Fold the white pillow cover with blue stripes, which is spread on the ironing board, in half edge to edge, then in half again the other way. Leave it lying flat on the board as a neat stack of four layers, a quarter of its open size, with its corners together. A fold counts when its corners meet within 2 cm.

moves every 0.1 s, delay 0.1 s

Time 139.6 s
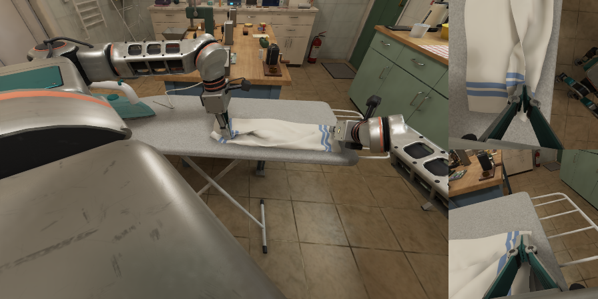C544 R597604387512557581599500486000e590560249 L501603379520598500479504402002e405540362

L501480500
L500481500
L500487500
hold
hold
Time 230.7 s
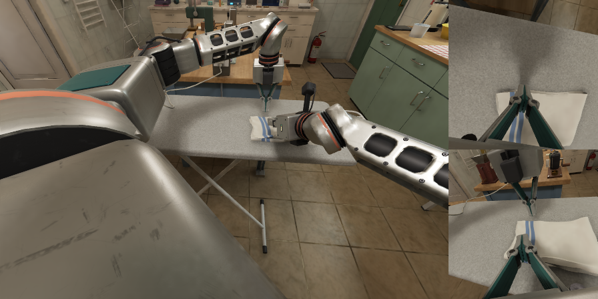C544 R538589377479552583597500525000e592546250 L540597413515599506598486484000e454545374

L536491488497503475500
L540494487497503475500
L541498487497503478500
L539501489498502482500
L533503491498501487500
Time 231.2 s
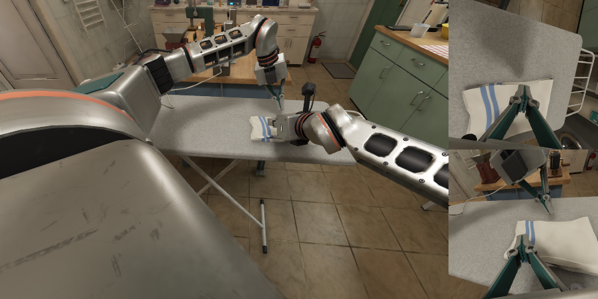C544 R538589377479552583597500525000e592546250 L553594409543590501589458481000e450551374

L525503493499500491500
L515502495
L507501498500500497500
L502501499
hold
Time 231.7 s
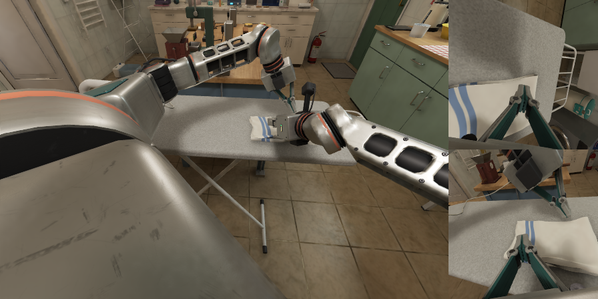C544 R538589377479552583597500525000e592546250 L563595406554584500583447481000e452556373

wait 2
L500500500
R500501500 L502501498
R497507502 L509506488
R495514504 L517511478
R492520506 L519516476
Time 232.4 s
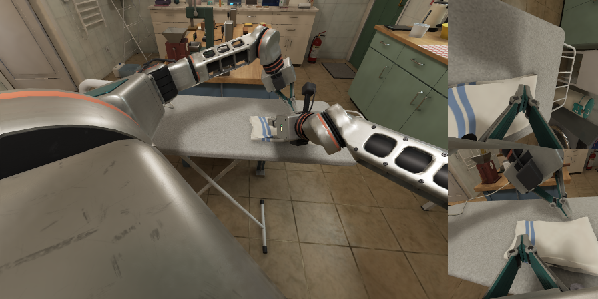C544 R538590378479552583597500525000e592547250 L564595406554584500583447481000e452556373

R492523506 L516518482
R492523505 L509518491
R493523504 L505515496
R496520502 L502511498
R497517501 L502508499
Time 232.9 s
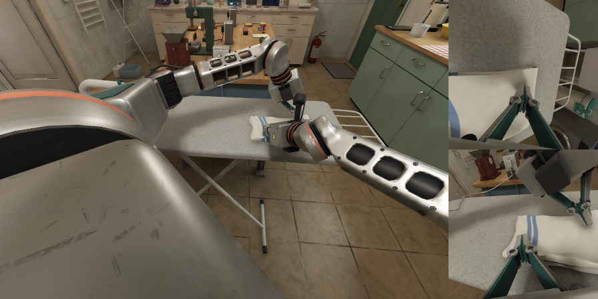C544 R535598380479552583597500525000e588553252 L569601399554584500583447481000e455560372

R499513500e496505501
R499509500
R498505500
R497503500
R496501501
